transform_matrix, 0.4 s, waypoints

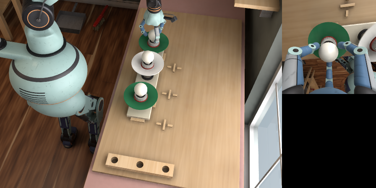R 181 -422 137, 0 -1 -100, -83 56 -1, 57, tips 0 -37 146, 32 16 146, -31 19 146. Base. Camera -900 -620 1187, 57 14 -81, 23 -97 -1
matrix: -0.560 -0.829 0.002 0.181 -0.829 0.560 -0.007 -0.422 0.005 -0.006 -1.000 0.137; gripper: 0.057; thumb: 0.000 -0.037 0.146; index: 0.032 0.016 0.146; middle: -0.031 0.019 0.146
base: 0.000 0.000 0.000

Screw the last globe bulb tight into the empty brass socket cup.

matrix: 0.275 -0.961 0.007 0.181 -0.961 -0.275 -0.003 -0.422 0.004 -0.006 -1.000 0.137; gripper: 0.061; thumb: 0.000 -0.039 0.146; index: 0.034 0.019 0.146; middle: -0.033 0.020 0.146
